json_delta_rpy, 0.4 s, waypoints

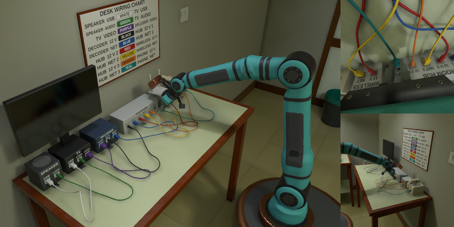R 642 -463 58, 41 -33 -85, 63 78 0, 15. Base. Camera 723 928 915, -8 -84 -54, -100 9 0

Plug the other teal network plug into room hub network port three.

{"arm": {"position": {"x": 6.6, "y": -5.6, "z": -4.6}, "rotation": {"roll": -0.4, "pitch": -0.4, "yaw": -2.2}, "grip": 0.00}, "base": {"forward": 0.1, "left": -0.2, "turn_left": 0.0}}
